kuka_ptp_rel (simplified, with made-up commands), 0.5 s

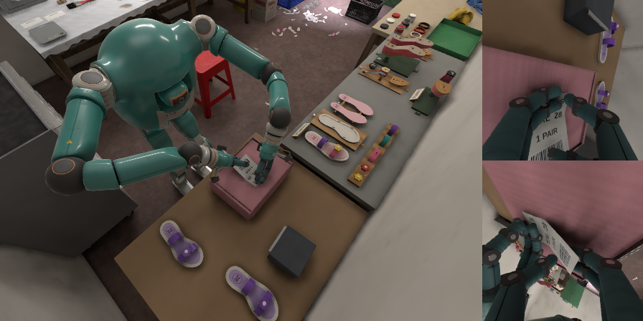R joints 104 65 -85 114 -104 30 61, 531 -12 898, 33 65 -69, -84 -14 -53, 16, tips 0 -17 145, 12 15 147, -12 18 146. L joints 85 40 -44 83 -100 67 -27, 615 -15 888, 21 -60 -77, 13 -77 63, 2, tips 0 11 145, 12 -10 147, -12 -8 146. Torso joints 409. Base. Camera 803 -327 1627, -34 38 -86, 73 68 1

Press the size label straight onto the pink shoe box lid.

R: PTP_REL {A1 -1.74, A2 1.51, A3 1.10, A4 5.14, A5 -6.19, A6 1.34, A7 6.30}
R: GRIP(17.6)
R: SET_middle({middle_x 0.0, middle_y -2.7, middle_z 1.3})
L: PTP_REL {A1 -0.24, A2 -0.16, A3 -0.10, A4 -0.26, A5 0.00, A6 -0.16, A7 -0.22}
L: GRIP(15.0)
L: SET_index({index_x 0.0, index_y -1.4, index_z -0.5})
L: SET_middle({middle_x 0.0, middle_y -2.3, middle_z 0.8})
SET_torso({t1 1.4})
